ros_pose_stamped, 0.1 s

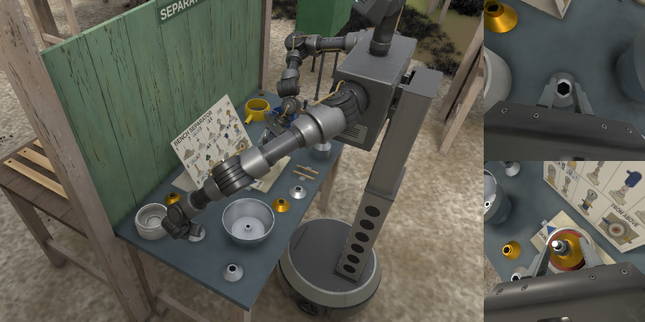R 400 87 151, 29 50 -82, 86 -51 0, 56. L 455 552 39, 11 -57 -82, -98 -19 0, 31. Base. Camera -134 1179 1194, 37 -62 -69, -86 -52 0
right_pose: {position: {x: 0.4003, y: 0.0867, z: 0.1513}, orientation: {x: -0.827, y: -0.473, z: -0.263, w: 0.152}}
right_gripper: {position: 0.0563}
left_pose: {position: {x: 0.4550, y: 0.5517, z: 0.0390}, orientation: {x: 0.736, y: -0.606, z: 0.234, w: 0.192}}
left_gripper: {position: 0.0312}
base: {forward: 0.0000, left: 0.0000, turn_left: 0.000}

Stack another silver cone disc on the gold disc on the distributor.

right_pose: {position: {x: 0.3970, y: 0.0617, z: 0.1691}, orientation: {x: -0.831, y: -0.466, z: -0.265, w: 0.149}}
left_pose: {position: {x: 0.4589, y: 0.5402, z: 0.0677}, orientation: {x: 0.731, y: -0.612, z: 0.232, w: 0.195}}
left_gripper: {position: 0.0004}
